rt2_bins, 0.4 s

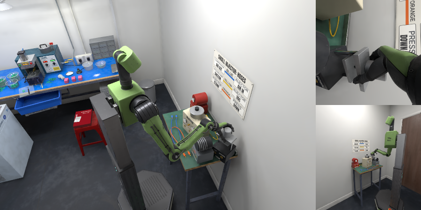R 582 -324 1016, 34 -63 -69, 88 48 -1, 61, tips 36 3 125, 21 82 126, 4 76 124, -13 87 122. Base. Camera -245 -918 2131, 35 68 -65, 86 -51 -7

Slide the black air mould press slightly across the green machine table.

0 126 120 128 122 125 130 134 128 128 128 128 128 128 128 128 128 128 128 128 128 128 128
